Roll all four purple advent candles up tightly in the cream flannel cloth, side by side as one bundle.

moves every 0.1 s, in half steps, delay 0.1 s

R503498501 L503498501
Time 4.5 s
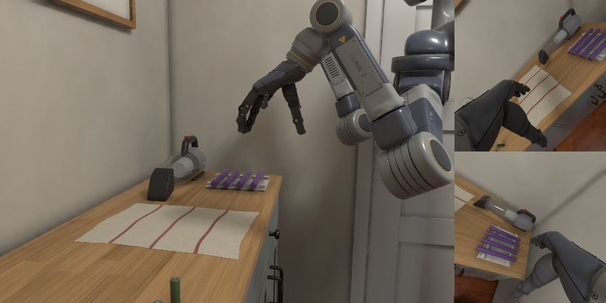C509 R543509549500600500409500542096t515488623i521606624m504606625r487607622l472604602e595524518 L525517441500600500591500458096t515512623i521394624m504394625r487393622l472396602e579529400

hold
Ri501500500r500489501l500498501
Ri502500500m501500500r500458494l502476507
Rm502500500r502436467l506446496
Rm502500500r503448447l507438468
Ri501500500r502475453l504461454
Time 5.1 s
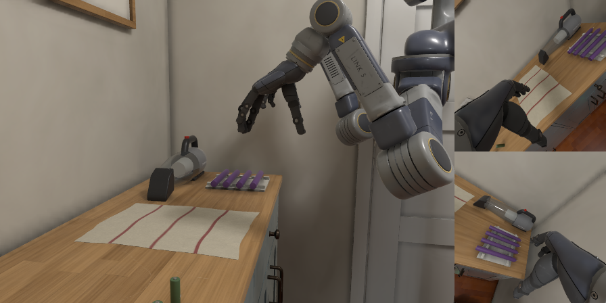C509 R543508549500600500409500542096t515488623i523605624m505606625r488565615l474579609e595524518 L525517441500600500591500458096t515512623i521394624m504394625r487393622l472396602e579529400

Rr501496475l501488464
Rl501500483
Rr500500498l501500495
Rr500500498
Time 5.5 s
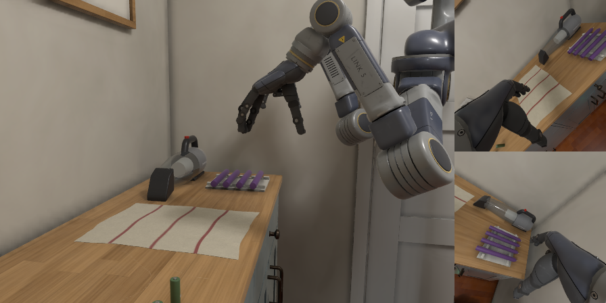C509 R543508549500600500409500542096t515488623i524605624m506606625r490540568l478539563e595524518 L525517441500600500591500458096t515512623i521394624m504394625r487393622l472396602e579529400

Rl500500498 Li501500500r500511501l500502501
Li502500500m501500500r500542494l502524507
Lm502500500r502564467l506554496
Li502500500r503553448l507562468
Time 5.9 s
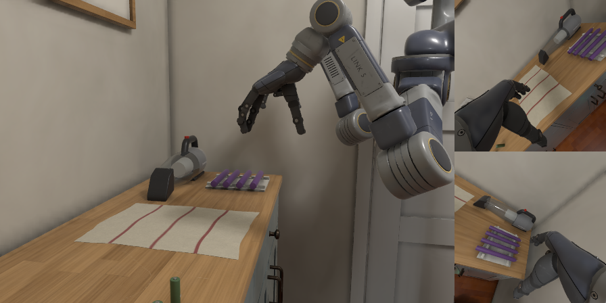C509 R543508549500600500409500542096t515488623i524605624m506606625r490540566l479539560e595524518 L525517441500600500591500458096t515512623i522394624m504394625r487399622l472397603e579529400

Lr502525453l504539454
Lr501504475l501512464
Ll501500485
Lr500499497l501500497
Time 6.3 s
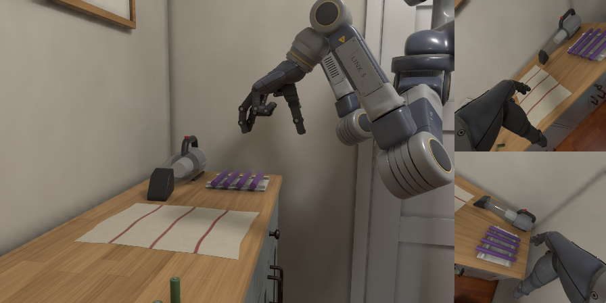C509 R543508549500600500409500542096t515488623i524605624m506606625r490540566l479539560e595524518 L525517441500600500591500458096t515512623i524395624m506394625r490460569l478461566e579529400

Lr500500498l501501497 B500502501
Ll500500498 B501508502
B503517505
Ll500500498 B504526507
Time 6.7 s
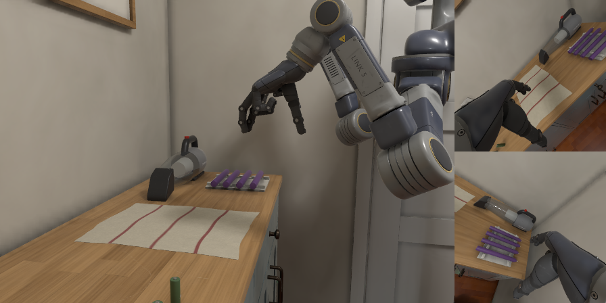C509 R543508548500600500409500542096t515488623i524605624m506606625r490540566l479539560e595524517 L525517440500600500591500458096t515512623i524395624m506394625r490460566l479461561e579529399

B505534510
B506541511
B507547513
B507551515
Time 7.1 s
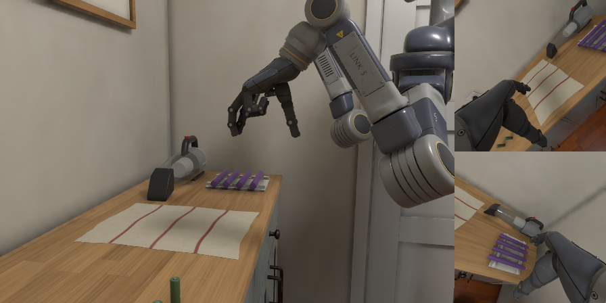C509 R535508536500600500408500540096t515488623i524605624m506606625r490540566l479539560e586524503 L519517427500600500592500460096t515512623i524395624m506394625r490460566l478461560e574529385

B507555516
B507558516
B508560517
B508560518
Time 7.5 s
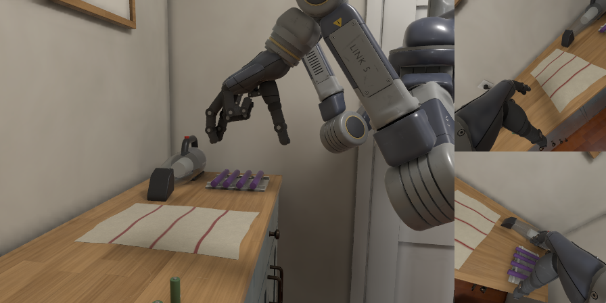C509 R519508507500600500406500535096t515488623i524605624m506606625r490540566l479539560e574524480 L509517398500600500594500465096t515512623i524395624m506394625r490460566l479461560e567529361

R504500503 B508559517
B508557516
B508554515
B507549514
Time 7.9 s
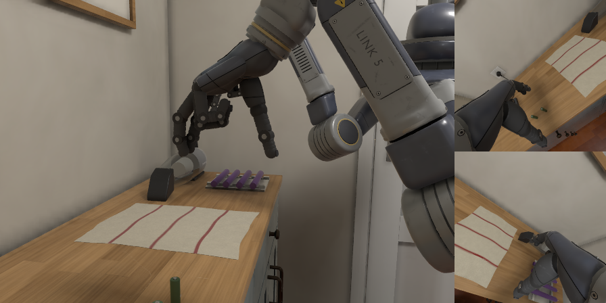C509 R505509477500600500405500530096t515488623i524605624m506606625r490540566l479539560e561524454 L500517368500600500595500470096t515512623i524395624m506394625r490460566l479461560e560529334

B506544512
B505537511
B504530509
B503522506
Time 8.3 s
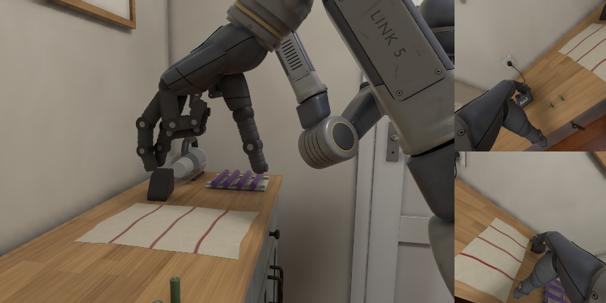C509 R495509455500600500403500526096t515488623i524605624m506606625r490540566l479539560e552524433 L495517345500600501597500474096t515512623i524395624m506394625r490460566l479461560e556529314

B502514504
hold
hold
hold
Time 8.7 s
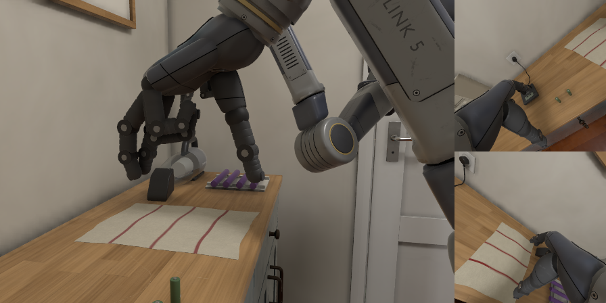C509 R492509447500600500403500525096t515488623i524605624m506606625r490540566l479539560e549524426 L494517337500600501597500475096t515512623i524395624m506394625r490460566l479461560e554529307

hold
hold
hold
hold
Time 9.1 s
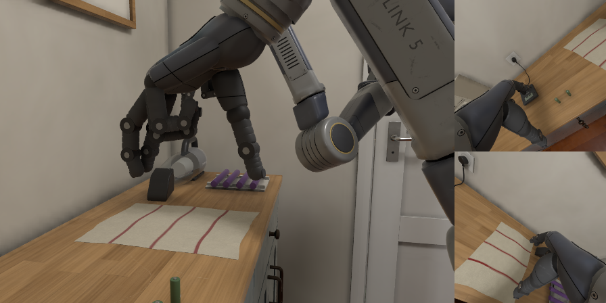C509 R492509448500600500403500525096t515488623i524605624m506606625r490540566l479539560e549524427 L494517338500600500597500475096t515512623i524395624m506394625r490460566l479461560e555529308

hold
hold
hold
R500496504
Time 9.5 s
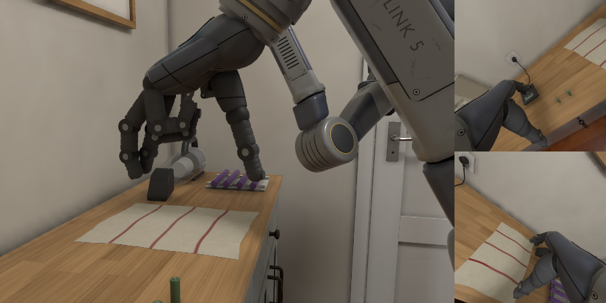C509 R492509448500600500403500525096t515488623i524605624m506606625r490540566l479539560e549524427 L494517338500600500597500475096t515512623i524395624m506394625r490460566l479461560e555529307

R495492507500500504500
R492488514499502507500e488502516
R489486522500502509500e481504524
R486482528501500511500e479502528
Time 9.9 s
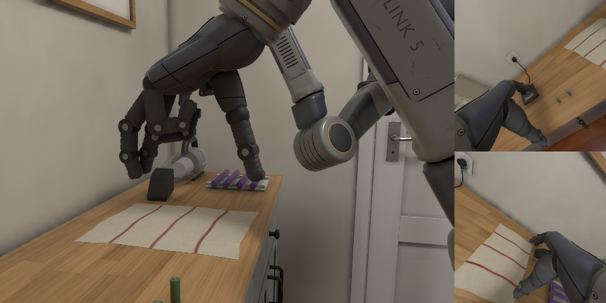C509 R491507448498600500403498525096t515488623i524605624m506606625r490540566l479539560e548524428 L494517338500600500597500475096t515512623i524395624m506394625r490460566l479461560e555529308

R482476533502502512500e476502531
R479472537503502517500e475502537 L503498501
R478468542504502519500e471502546
R477464549504502519500e468502554
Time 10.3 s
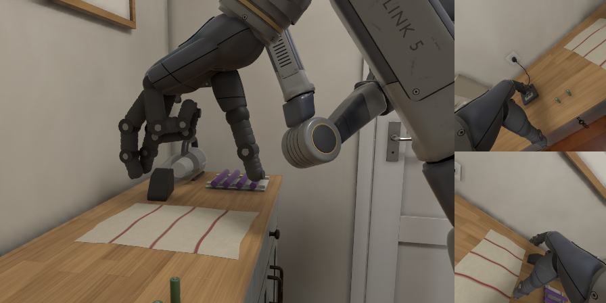C509 R486502456488599502404488526096t515488623i524605624m506606625r490540566l479539560e543524435 L494517338500600500597500475096t515512623i524395624m506394625r490460566l479461560e555529308

R477462554506502519500e470502560
R478462556507502521500e472504566
R482462558509500520500e474502572
R483462560509500520500e476500580
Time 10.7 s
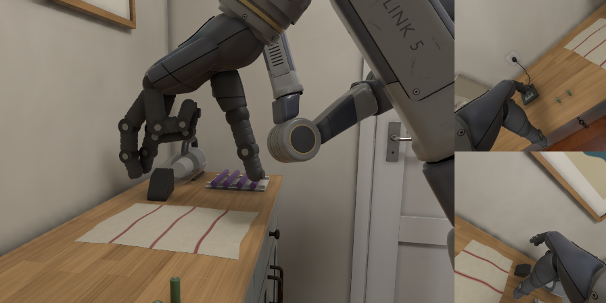C509 R480494467474596507408473527096t515488623i524605624m506606625r490540566l479539560e536525448 L494517338500600500597500475096t515512623i524395624m506394625r490460566l479461560e555529307

R484462562511500519500e481504589
R489466563512498518500e486504595
R494468563514498517500e493504598
R496474562515498515500e501502600
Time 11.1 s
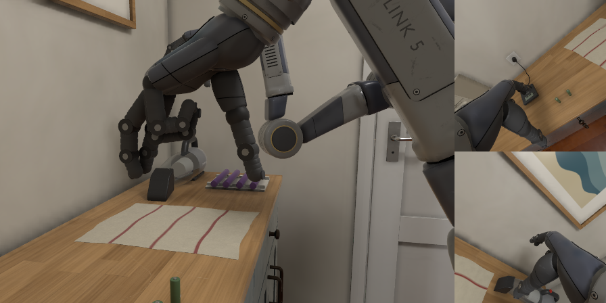C509 R475486480461591515412458523096t515488623i524605624m506606625r490540566l479539560e532525467 L494517338500600500597500475096t515512623i524395624m506394625r490460566l479461560e555529307

R498480563515496510500e509502603
R502490561516496507500e519502604
R506498561516496505500e529504605
R510508559514494501500e537502603
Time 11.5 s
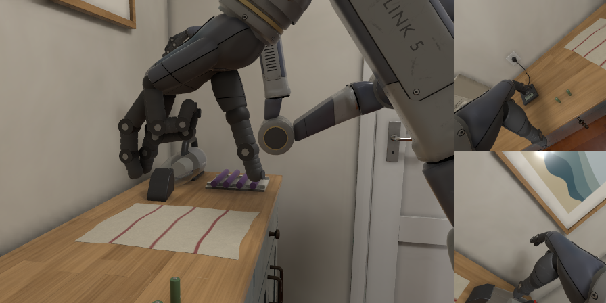C509 R474482494453585525416449516096t515488623i524605624m506606625r490540566l479539560e533526490 L494517338500600500597500475096t515512623i524395624m506394625r490460566l479461560e555529307

R514516558511494496500e545500601
R516526557510494492500e554500598
R520534557507494492500e564502590
R525544557503496489500e572502584
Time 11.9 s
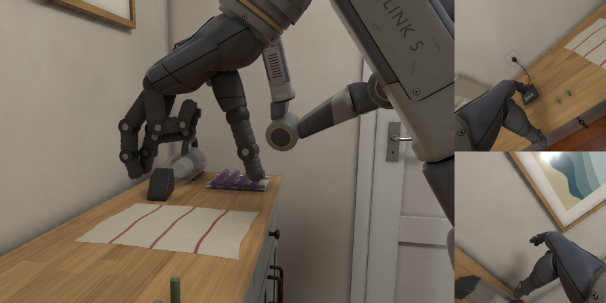C509 R476485507454583531414450507096t515488623i524605624m506606625r490540566l479539560e543526512 L494517338500600500597500475096t515512623i524395624m506394625r490460566l479461560e555529307

R531550556501496486500e578500578
R536556553497496483500e580500570
R542560550495498482500e584500561
R546562550492500482500e587498554
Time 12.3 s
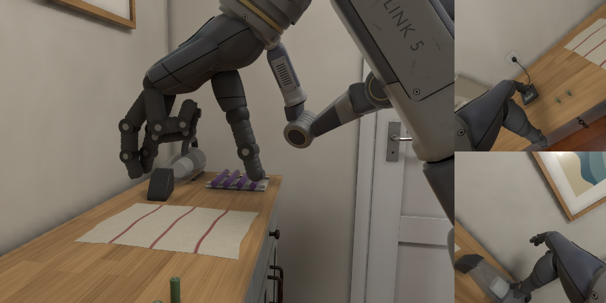C509 R483496519462587531409459503096t515488623i524605624m506606625r490540566l479539560e560526529 L494517338500600500597500475096t515512623i524395624m506394625r490460566l479461560e555529308

R550562548490500483500e589496544
R555560545488500482500e587496536
R557558541488502482500e585494530
R559554540486504483500e582492523
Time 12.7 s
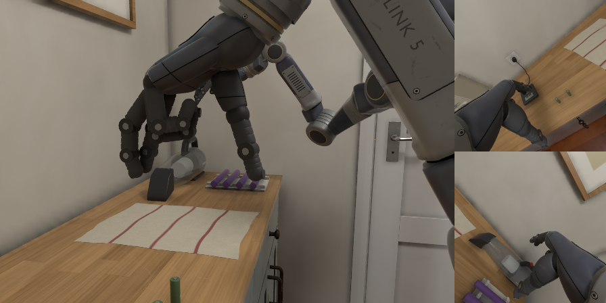C509 R493511529475594525404472506096t515488623i524605624m506606625r490540566l479539560e580526539 L494517338500600500597500475096t515512623i524395624m506394625r490460566l479461560e555529308

R558546539487506484500e579490518
R558542534487506484500e574486514
R558540530486506487500e567490506
R556536526487506489500e563492502
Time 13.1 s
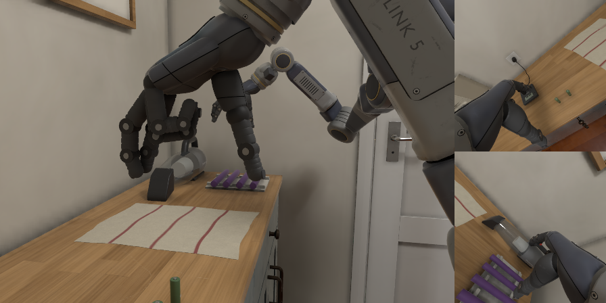C509 R506522536487598516402485512096t515488623i524605624m506606625r490540566l479539560e597523543 L494517338500600500597500475096t515512623i524395624m506394625r490460566l479461560e555529307

R552530524487506489500e557490500
R547526519488506491500e550488500
R541522516491506491500e543490499
R536518512492506493500e535492497
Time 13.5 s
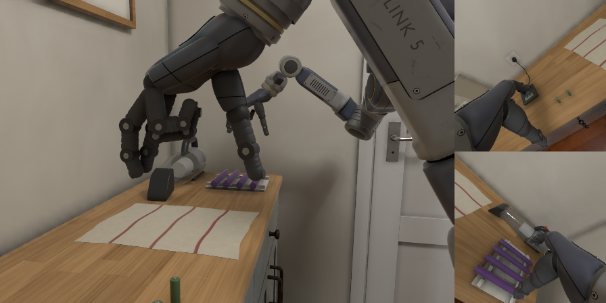C509 R518529541495600506402494517096t515488623i524605624m506606625r490540566l479539560e611522543 L494517338500600500597500475096t515512623i524395624m506394625r490460566l479461560e555529308

R530514509493504495500e529494495
R524510505494502497500e523496496
R516506505496502497500e515496498
R508504502
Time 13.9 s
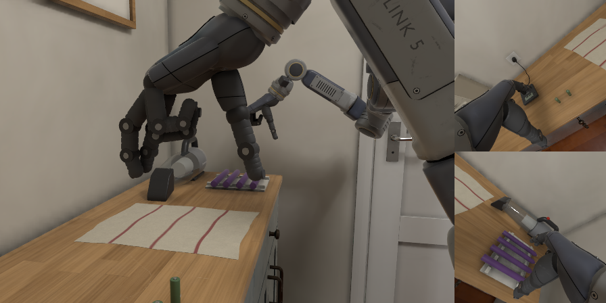C509 R524533543499600501402499521096t515488623i524605624m506606625r490540566l479539560e618521542 L494517338500600500597500475096t515512623i524395624m506394625r490460566l479461560e555529308

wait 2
R502498499
hold
R504498500
R504496500
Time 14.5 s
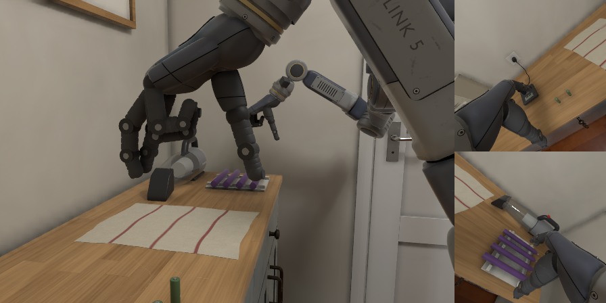C509 R525533543500600500402500521096t515488623i524605624m506606625r490540566l479539560e618520542 L494517338500600500597500475096t515512623i524395624m506394625r490460566l479461560e555529307

hold
hold
hold
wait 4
L508506510505500504500t500495501i500508501m500505500e518510499
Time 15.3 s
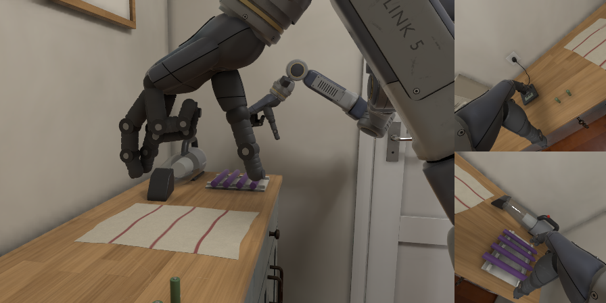C509 R525533544500600500402500521096t515488623i524605624m506606625r490540566l479539560e619520542 L494517338500600500597500475096t515512623i524395624m506394625r490460566l479461560e555529307

L515512519509500511500t500488501i500515501m500512500e539520501
L523518529512502518500i500514501m500512500e555536508
L528522537516502521500t500487500i500511500m500512500e564552520
L531528544520502523500t500487500i500511500m500512500e574562534
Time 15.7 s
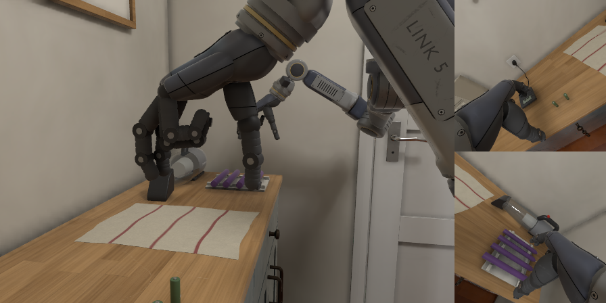C509 R525533544500600500402500521096t515488623i524605624m506606625r490540566l479539560e619520542 L496520342493600506596509475081t515502624i524408626m506404625r490460566l479461560e562533308

R502500499 L533530550521502525500t500486500i500511500m500512500e587570550
L532530549521502525500t500487500i500511500m500512500e589572565
L531528544518504524500t500488500i500512500m500512500e582572582
L527526540517504523500t500490500i500510500m500512500e559572598
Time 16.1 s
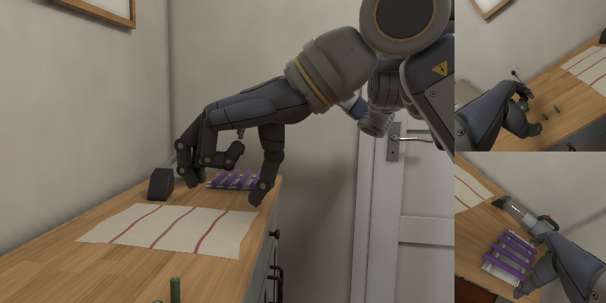C509 R526533543500600500402500521096t515488623i524605624m506606625r490540566l479539560e619520542 L502526353475595520593530477053t515487624i524421626m506418625r490460566l479461560e580548319

L523520533515502519500t500492500i500506500m500505500e532570611
L519518526512500514500t500498500i500503500m500505500e510558609
R502498499 L514514522508500510500t500497500e500542594
L509506511506502506500i500503499m500503499
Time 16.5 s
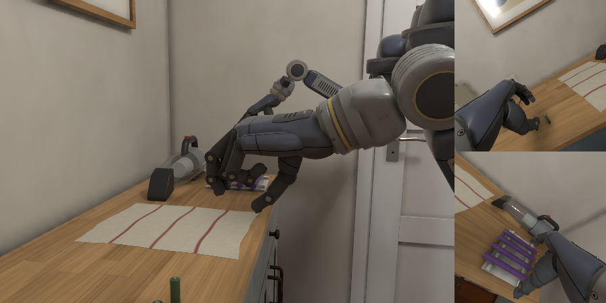C509 R526533544500600500402500521096t515488623i524605624m506606625r490540566l479539560e618520542 L506530361462587531587545480033t515477624i524430626m506428625r490460566l479461560e589563342

Lt501487497i499507498m500506498r500499498l500499498
Lt500497500i500502500m500502500r500499500l501500500
Lt500501501i500498501m501500501
Lt499506501r500500501l500500501
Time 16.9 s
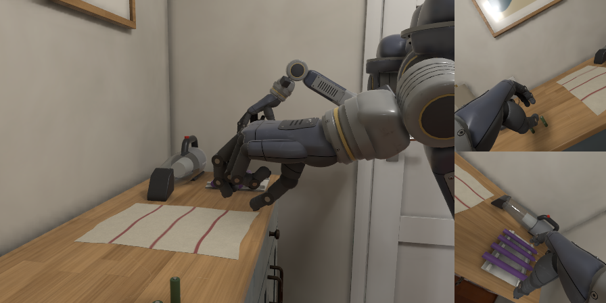C509 R526533544500600500402500521096t515488623i524605624m506606625r490540566l479539560e619520542 L507531363460585533585548480020t516469623i523436624m506434624r490460565l479461558e588566349

hold
Lm500499500
L503500496
hold
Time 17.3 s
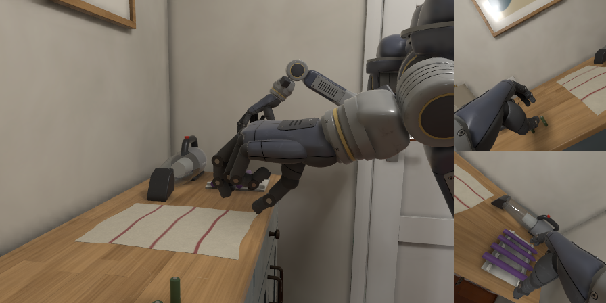C509 R526533544500600500402500521096t515488623i524605624m506606625r490540566l479539560e619520542 L507531363460585533585548480029t515475624i524432626m507431625r490460566l478461559e588566349

hold
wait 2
L503500501
L502502503498502501500
L500504504497502502500
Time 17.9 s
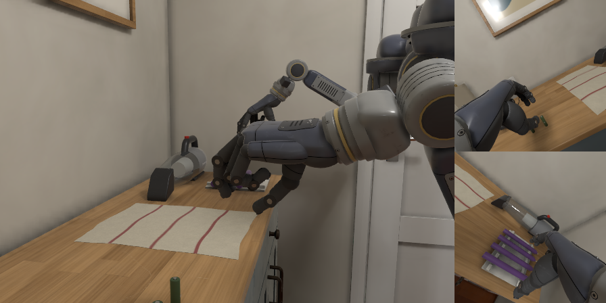C509 R526533544500600500402500521096t515488623i524605624m506606625r490540566l479539560e619520542 L507531363460585533585548480029t515475624i524432626m507431625r490460566l478461560e588566349

L498506508497504502500
L498508513496506500500e504500503
L495510516494508501500e506500503
L495512519495508503500e505502509
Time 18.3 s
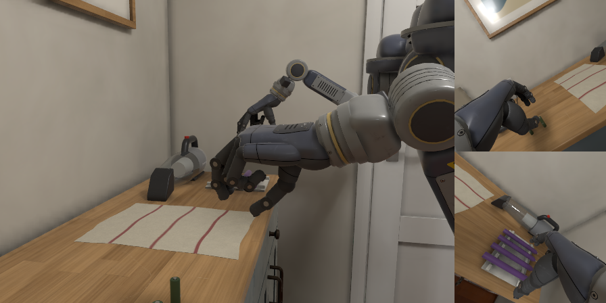C509 R526533544500600500402500521096t515488623i524605624m506606625r490540566l479539560e619520542 L506533366460586532584548475029t515475624i524432626m507431625r490460566l478461560e588566350

L496512521494510506500e503506514
L496512525492512507500e502506515
L494512531492512507500e500504516
L492510534490514508500e499504519
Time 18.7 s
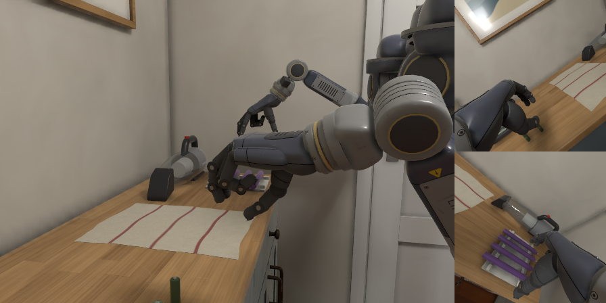C509 R526533544500600500402500521096t515488623i524605624m506606625r490540566l479539560e619520542 L504536371460586530580550466029t515475624i524432626m507431625r490460566l478461560e589567353

L493508536490516510500e497504520
L493508541488516511500e497506523
L493506545487516514500e497506523
L492500548488518516500e497506523
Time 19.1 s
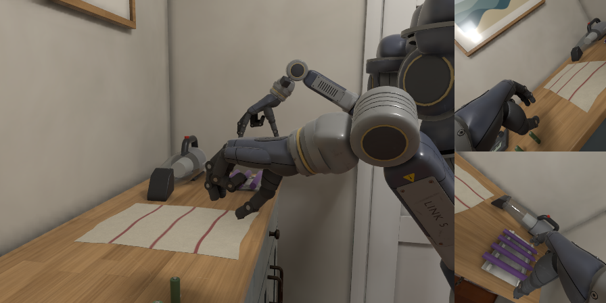C509 R526533544500600500402500521096t515488623i524605624m506606625r490540566l479539560e619520542 L502538379457586528572551454029t515475624i524432626m507431625r490460566l478461560e588568357

L491496551487520518500e492504523
L493494554487520521500e490506524
L494490556486520524500e490506524
L495484558485520527500e488504523
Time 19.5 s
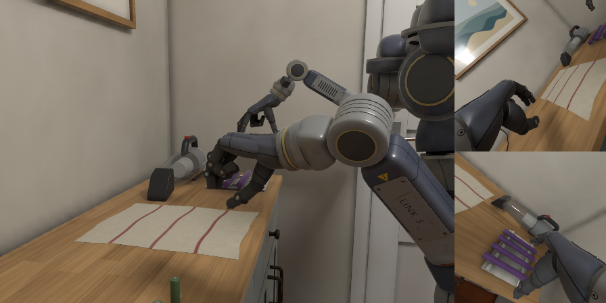C509 R526533544500600500402500521096t515488623i524605624m506606625r490540566l479539560e619520542 L500537392448581526555555437029t515475624i524432626m507431625r490460566l478461560e587569362

L495476560484520529500e485504522
L496472559484520532500e483504523
L498466558491518530500e480504525
L491460551515510510500e464504538
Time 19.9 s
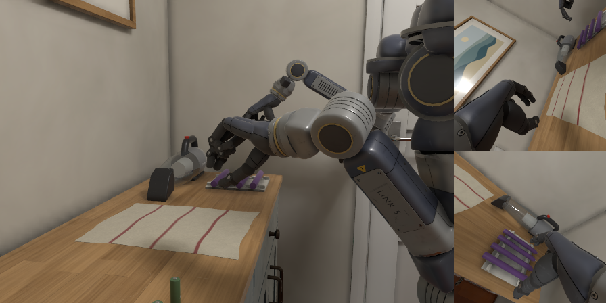C509 R526533544500600500402500521096t515488623i524605624m506606625r490540566l479539560e619520542 L498532406435571526532557424029t515475624i524432626m507431625r490460566l478461560e583570368

L481452540539500488500e445502549
L476444531546498476500e431498545
L474436524543498478500e420494533
L474434519538500481500e415490520
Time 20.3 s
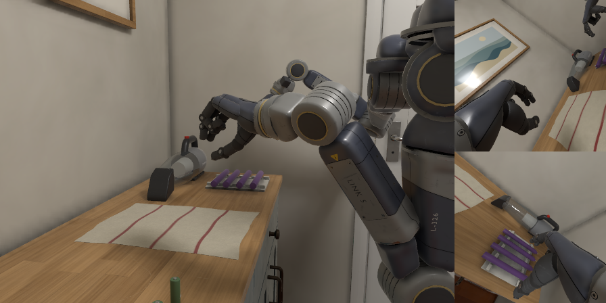C509 R526533544500600500402500521096t515488623i524605624m506606625r490540566l479539560e619520542 L494520415440567544537572440029t515475624i524432626m507431625r490460566l478461560e572570377

L476434514531500482500e413486505
L477436508525500484500e413480491
L480442504519500485500e414476477
L488454511512506484500e419472465
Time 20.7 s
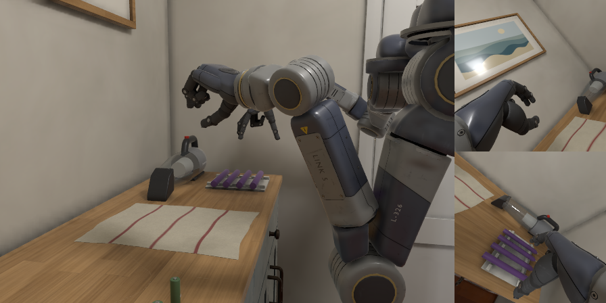C509 R526533544500600500402500521096t515488623i524605624m506606625r490540566l479539560e619520542 L488506419449563558547577457029t515475624i524432626m507431625r490460566l478461560e553567379

L497468520503510485500e426468457
L502482520496510484500e433464450
L501494513492506482500e442460441
L497506506488502479500e448458435
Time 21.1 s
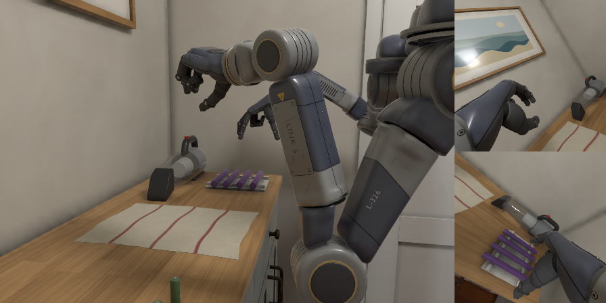C509 R526533544500600500402500521096t515488623i524605624m506606625r490540566l479539560e619520542 L487501423459568561552572455029t515475624i524432626m507431625r490460566l478461560e536560370

L492516498483498477500e455454431
L490526490482494476500e465452428
L488534479481490474500e474454428
L487540473479486475500e482454430
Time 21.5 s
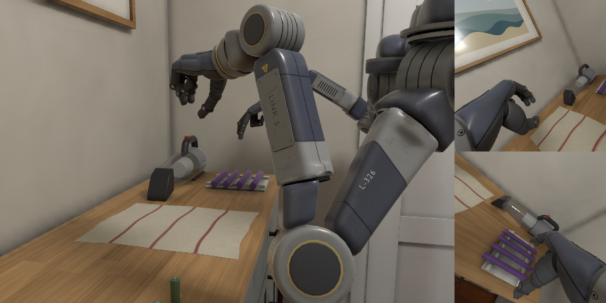C509 R526533544500600500402500521096t515488623i524605624m506606625r490540566l479539560e619520542 L486506422473582550566554448029t515475624i524432626m507431625r490460566l478461560e526550355

L485544465477482476500e489452431
L485546460479480475500e495454434
L486546455480480477500e500456438
L486544450481478478500e505458442
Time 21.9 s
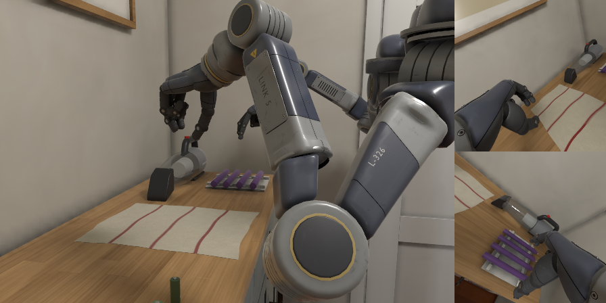C509 R526533544500600500402500521096t515488623i524605624m506606625r490540566l479539560e619520542 L482516414484593533582531451029t515475624i524432626m507431625r490460566l478461560e523540339

L488542449482478480500e509460449
L491540450485478481500e510462456
L494534453486480483500e510466460
L495530455488482486500e511470466
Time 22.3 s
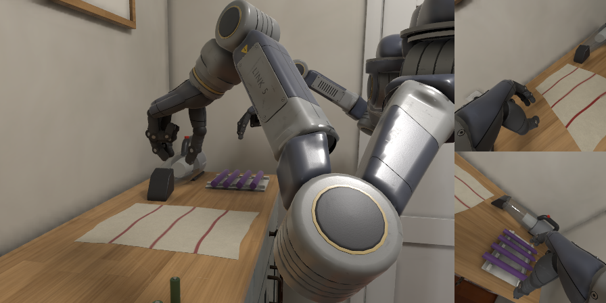C509 R526533544500600500402500521096t515488623i524605624m506606625r490540566l479539560e619520542 L480526403495598519592512463029t515475624i524432626m507431625r490460566l478461560e525532328

L497526458489484488500e510476474
L499520466492486490500e509480479
L500514475494488494500e506484485
L501510481495492496500e505488488
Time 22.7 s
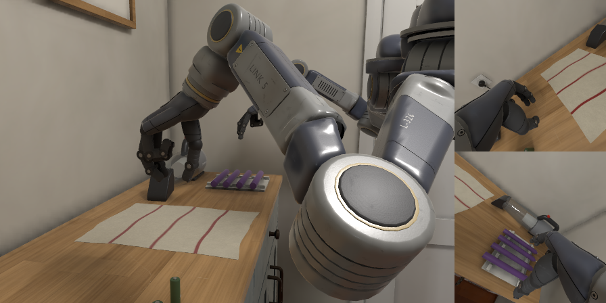C509 R526533544500600500402500521096t515488623i524605624m506606625r490540566l479539560e619520542 L479531394501599512596502474029t515475624i524432626m507431625r490460566l478461560e528526321

hold
hold
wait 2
R502502499t500502501i500497501m500498500
R502506499t500510501i500487501m500490500
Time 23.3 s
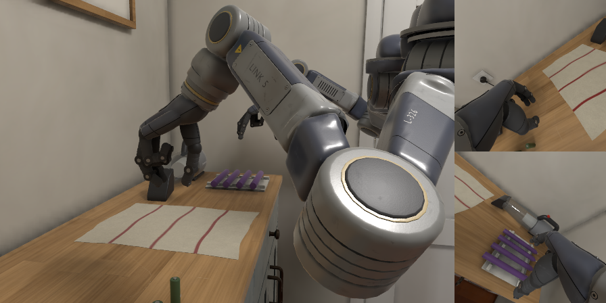C509 R526533544500600500402500521096t515488623i524605624m506606625r490540566l479539560e619520542 L479532393502599510597500476029t515475624i524432626m507431625r490460566l478461560e529525320

R502510499t500511501i500485501m500488500
R502512499498502501500t500514501i500488500m500488500
R502512499t500512500i500490500m500488500
R503514498500500500500t500512500i500489500m500488500
